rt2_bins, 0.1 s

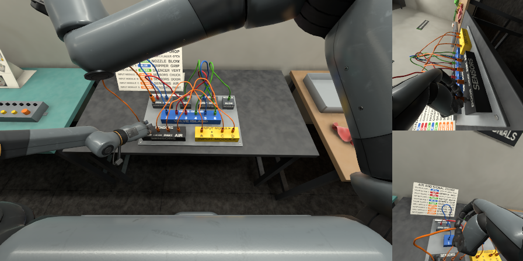R 529 209 441, 16 31 -94, 90 -43 1, 0, tips 17 37 107, 24 51 109, 6 45 63, -14 42 56. L 520 247 90, 65 8 -76, -33 92 -19, 5, tips 16 -37 122, 24 -57 125, 6 -59 124, -13 -52 121. Base. Head 0 57. Camera 118 0 715, 54 0 -84, 0 -100 0

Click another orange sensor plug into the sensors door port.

0 128 128 128 128 128 128 255 128 128 128 128 128 128 128 128 128 128 128 128 130 128 128 128 128 128 255 128 128 128 128 128 128 128 128 128 128 128 128 128 128 128 128 128
